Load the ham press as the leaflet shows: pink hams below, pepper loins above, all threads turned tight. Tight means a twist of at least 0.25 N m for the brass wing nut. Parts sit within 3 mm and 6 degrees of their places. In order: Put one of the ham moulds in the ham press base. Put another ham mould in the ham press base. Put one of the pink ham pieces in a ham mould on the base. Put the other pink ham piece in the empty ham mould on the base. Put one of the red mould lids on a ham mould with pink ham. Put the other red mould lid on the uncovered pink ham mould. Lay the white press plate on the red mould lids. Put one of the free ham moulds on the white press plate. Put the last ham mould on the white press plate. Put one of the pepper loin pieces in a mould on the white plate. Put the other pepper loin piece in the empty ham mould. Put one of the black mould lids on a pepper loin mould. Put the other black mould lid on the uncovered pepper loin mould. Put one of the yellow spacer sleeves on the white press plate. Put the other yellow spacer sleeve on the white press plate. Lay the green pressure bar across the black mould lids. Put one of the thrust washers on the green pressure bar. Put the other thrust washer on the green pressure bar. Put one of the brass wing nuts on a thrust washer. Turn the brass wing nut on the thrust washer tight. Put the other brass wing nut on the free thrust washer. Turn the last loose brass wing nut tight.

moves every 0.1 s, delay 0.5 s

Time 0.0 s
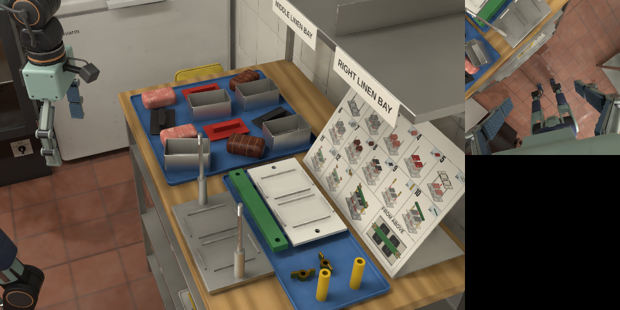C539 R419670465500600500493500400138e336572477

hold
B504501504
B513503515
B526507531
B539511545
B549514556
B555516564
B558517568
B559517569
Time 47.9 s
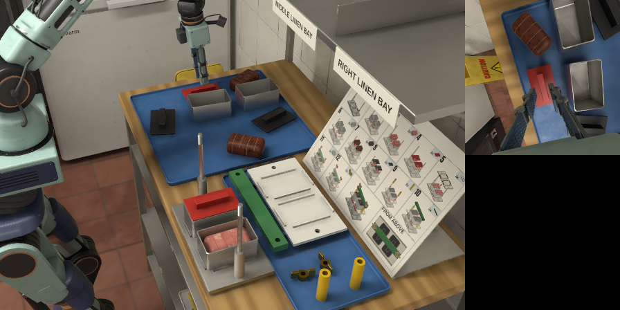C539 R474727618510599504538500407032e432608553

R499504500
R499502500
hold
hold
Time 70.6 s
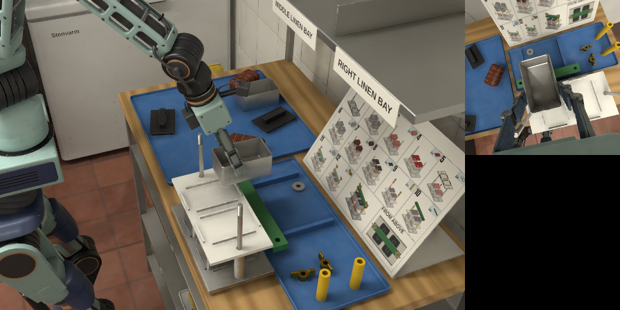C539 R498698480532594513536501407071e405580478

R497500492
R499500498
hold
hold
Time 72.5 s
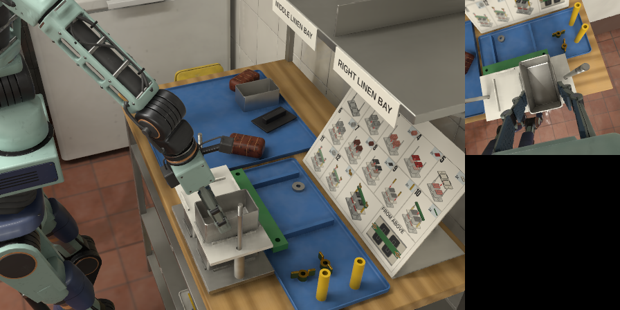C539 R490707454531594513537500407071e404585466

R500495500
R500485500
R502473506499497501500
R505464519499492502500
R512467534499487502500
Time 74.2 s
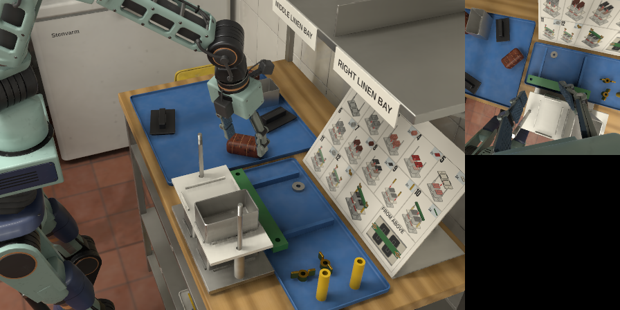C539 R506695503512596525582505443087e422588476

R499519561505481499500
R501518561506481498500
R504517560506482498500
R506517560506482498500
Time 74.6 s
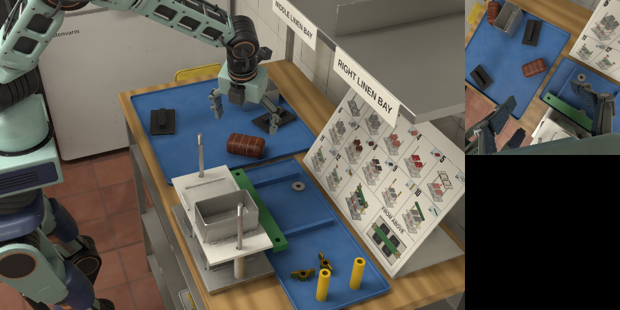C539 R506703530503595532595507470127e434596480

R509517559506482498500
R512515559507483498500
R516513560507484497500
R518510558506488497500
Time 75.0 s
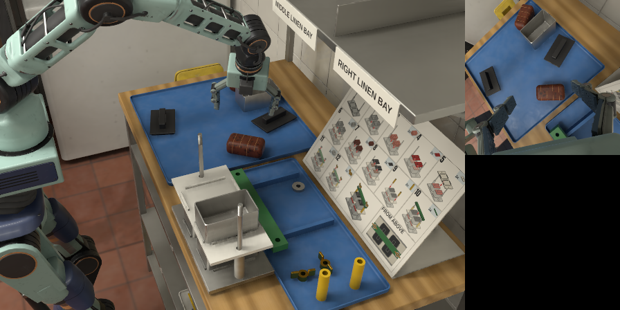C539 R506712557493592538600507500127e448609488

R517507552504493498500
R515503541503496499500
R511500527
R507499514
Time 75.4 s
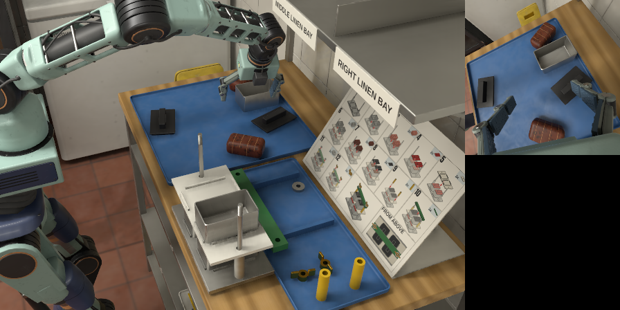C539 R510719583484589543596504528127e460627503

hold
hold
hold
hold
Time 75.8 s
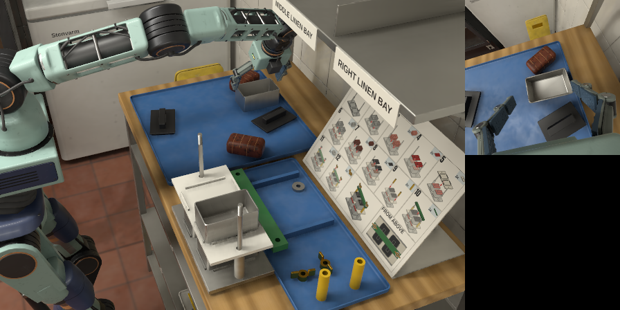C539 R517721604480587546592501539127e464641520

hold
hold
hold
R501500500
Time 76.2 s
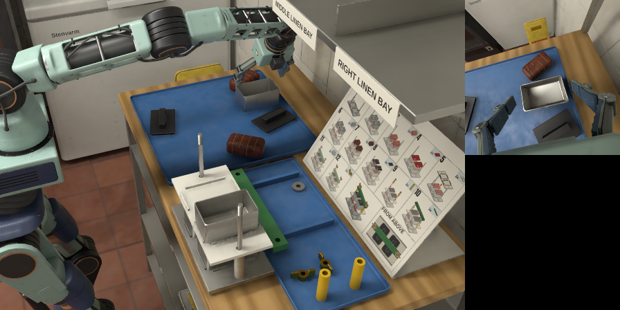C539 R518721606481586546593501538127e463642522

hold
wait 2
R499509501
R497518502
R498524502
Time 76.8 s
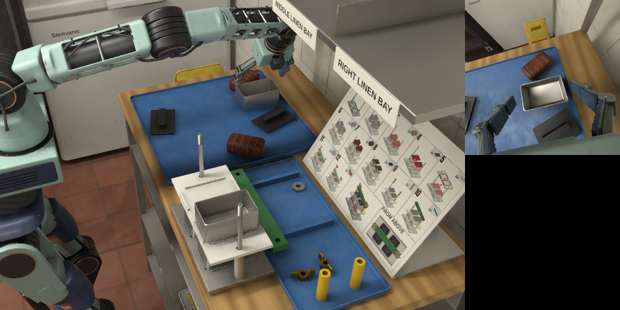C539 R518721606481586547593500538127e463642522

R499525501
R500520500
R500512500500500499483
R500505500
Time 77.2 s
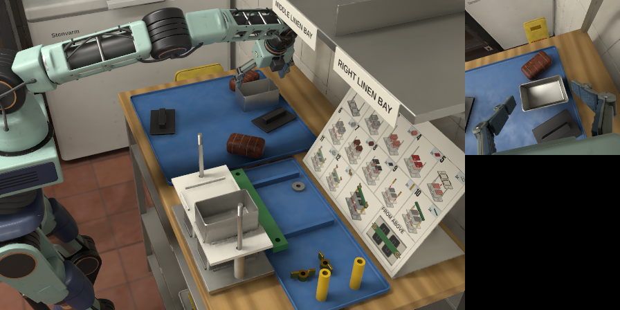C539 R517725607481586546593500538127e464643522

hold
hold
R501501500
hold
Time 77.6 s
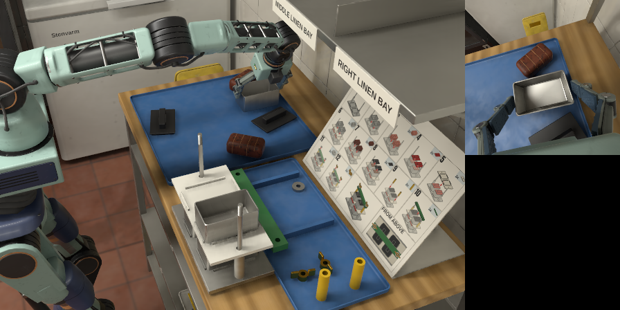C539 R517734607481587546593500538125e464648522

R501501500500501500492
hold
R501501500500500500500
hold
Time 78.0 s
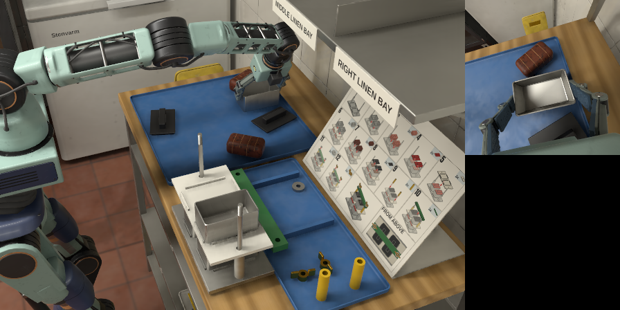C539 R517734607481587546593500538117e464648522

hold
R501491500
R500480499e499489495
R494469490e498476482
R487466476e496465468
R483471460
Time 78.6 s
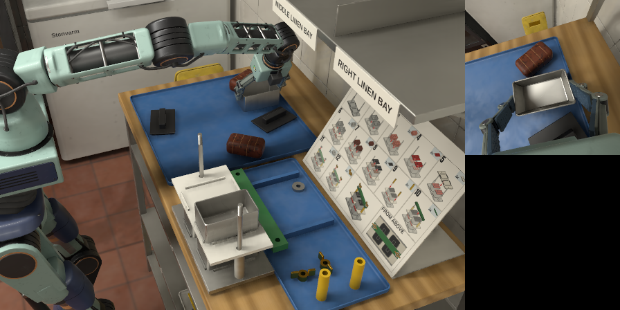C539 R517734607481587546593500538117e465648522

R480480448
R481486442
R484487441
R487486440
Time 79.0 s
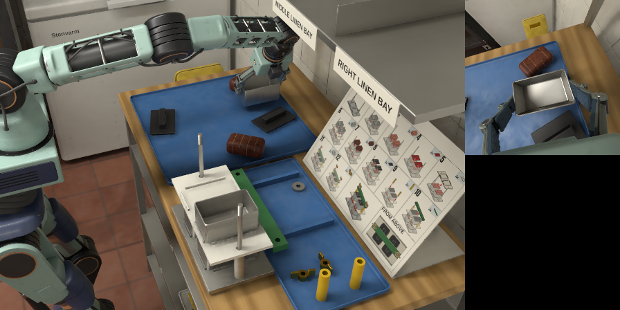C539 R516725604482587546593500537117e464638515

R490484439
R494483440
R496484440
R499485439
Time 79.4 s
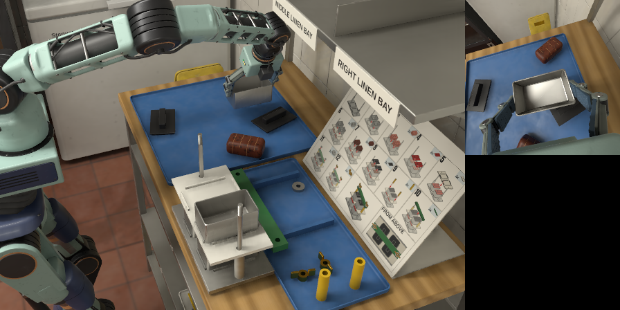C539 R508717581482587547593499537117e458623492

R500486439e482496468
R503486439
R506486439
R508488441
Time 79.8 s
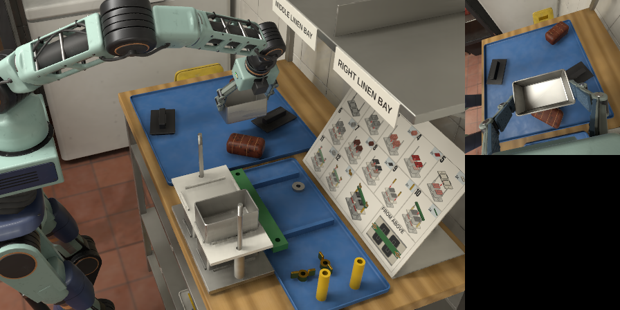C539 R505710555482587546593499537117e449616475

R507491440
R504495438
R498498438
R486501444
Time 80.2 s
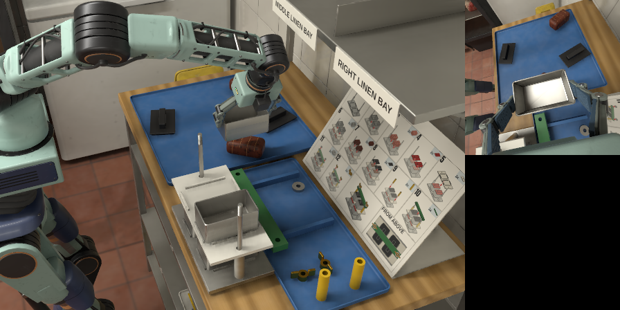C539 R506704528481587547593500537117e441614463

R474503449
R463504461e466489478
R459504475e465487482
R468503486
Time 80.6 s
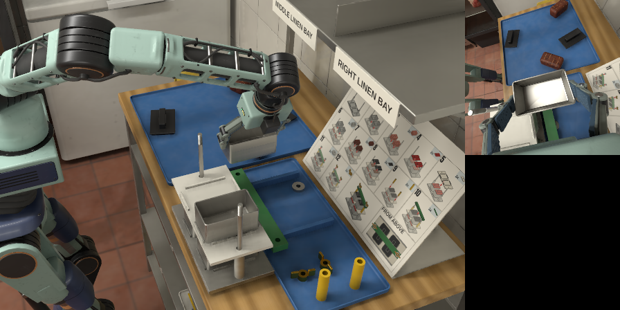C539 R508700501481586547593500538117e437617454

R480502493
R492501498
hold
R500499500
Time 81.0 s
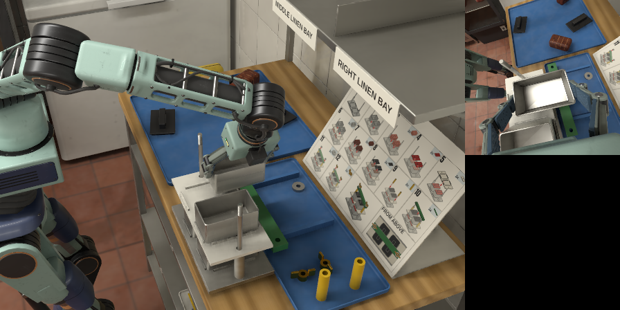C539 R496702481482587547593499537117e423613445

hold
hold
hold
hold
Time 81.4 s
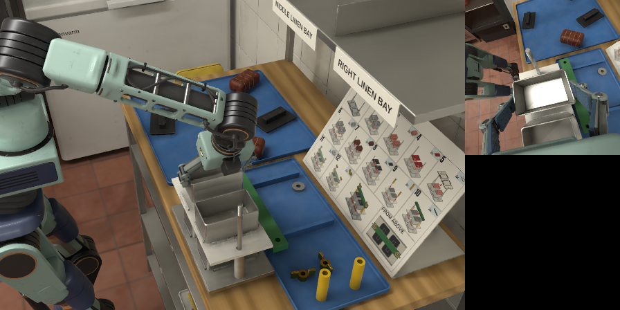C539 R488703479481587546593500537117e420611443

R499507500500501499500
R497514499
R498514499
R499510500
R500505500
hold
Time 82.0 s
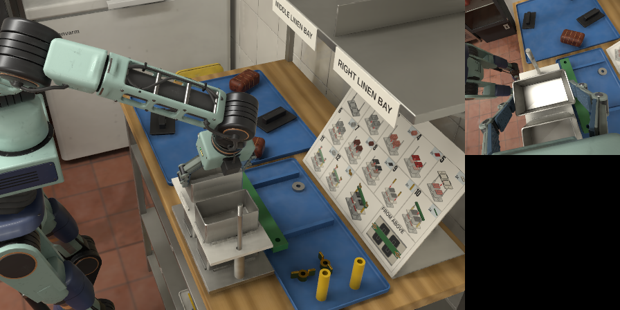C539 R488703479481587546593500537117e419611443

hold
R500496499
R501490499
R501490500
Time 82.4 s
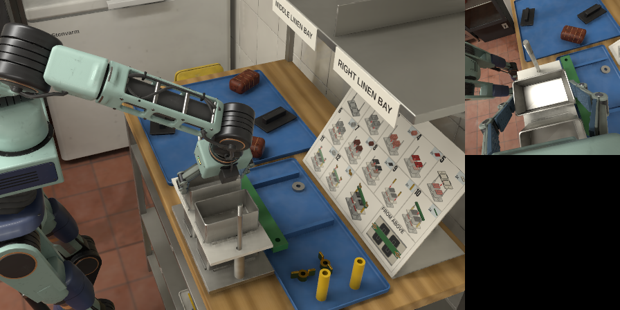C539 R487708479483587546593499537117e419612442

hold
hold
hold
hold
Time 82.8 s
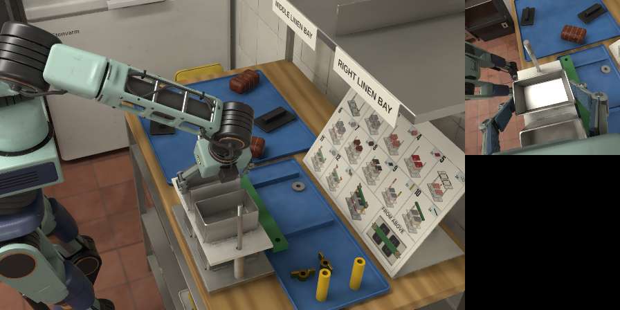C539 R487707478482587546593499537117e419611442

hold
R499504500502499501500
R499509501503499502500
R500510500
R500507500
hold
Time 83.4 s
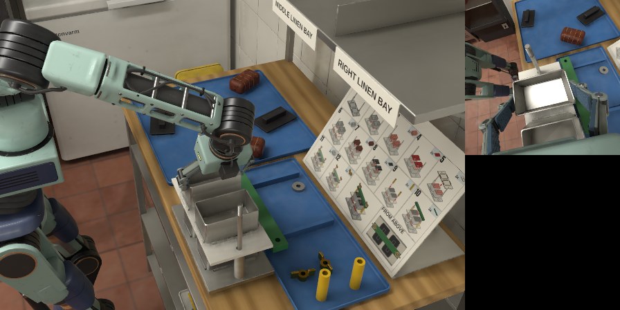C539 R487706478482587546593499537117e419611443

hold
hold
hold
R500501500500500500510
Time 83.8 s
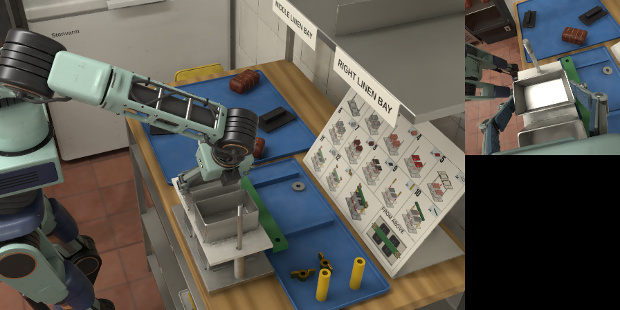C539 R487709479480585549593500538117e421614441

R500501500500500500508
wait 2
R500495500
R500486500
R505476503498502500500
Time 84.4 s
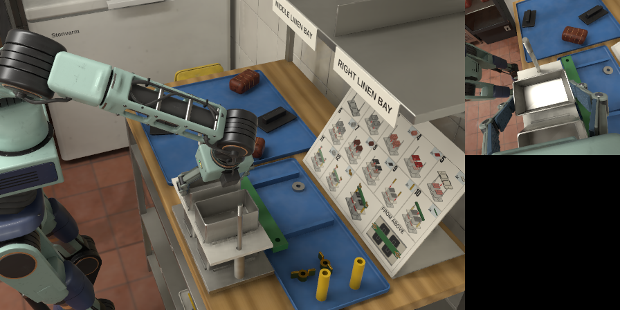C539 R487710479480585549593500537120e421615441

R513468508495505501500
R526471518492507501500
R539484528490510501500
R542499538488512501500
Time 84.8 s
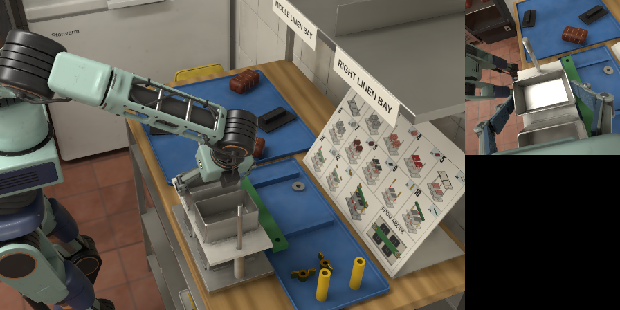C539 R487708479480585549593500537125e420613442

R536510546488513501500
R522516551488514500487e522493535
R508522552488514499500e513488534
R498526554488514498500e510486537
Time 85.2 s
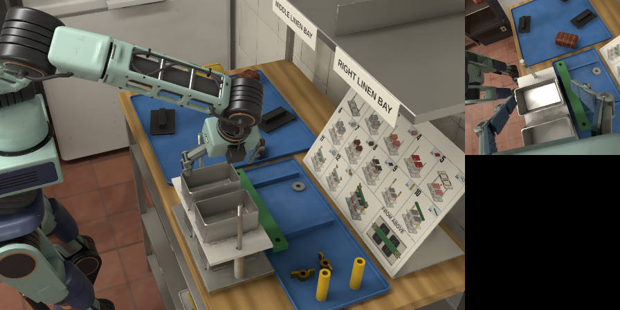C539 R495696484483589542596504529125e426607452

R494527554488513498500
R495528554489513497500
R499527553489514497500
R502527551491513497500
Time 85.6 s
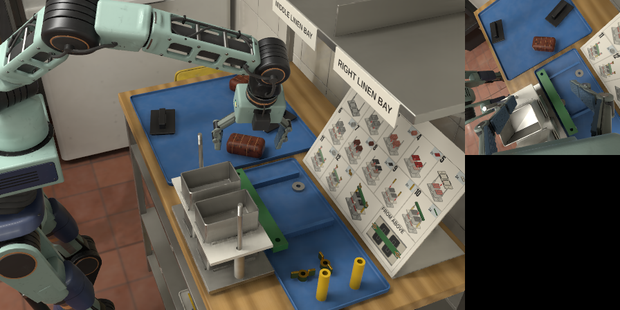C539 R508701505489595528599509508118e436604468

R504526546493510497500
R504522535496506498500
R504514523
R502508512500501499500
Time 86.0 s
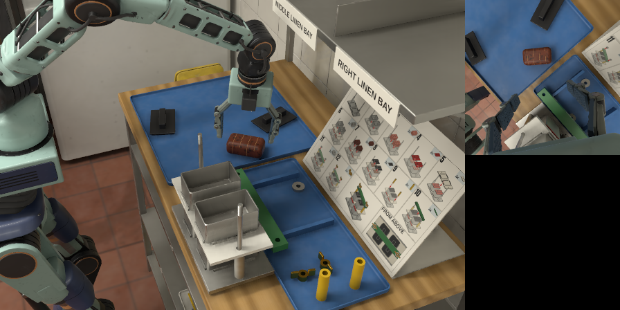C539 R506713528496599513599505487112e442601488

hold
hold
hold
hold
